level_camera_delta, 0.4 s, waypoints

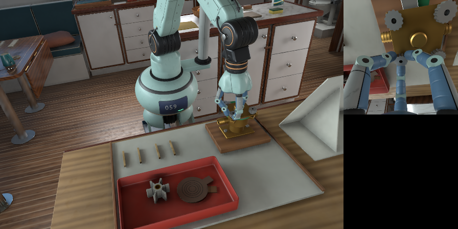R 157 458 653, 0 100 0, 91 0 -41, 18, tips 0 -17 146, 16 7 146, -14 9 145. Base. Camera 593, -5 56 82, 100 8 0

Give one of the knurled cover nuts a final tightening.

R501499499500600500485t500510495i486497494m510492495 B500500500
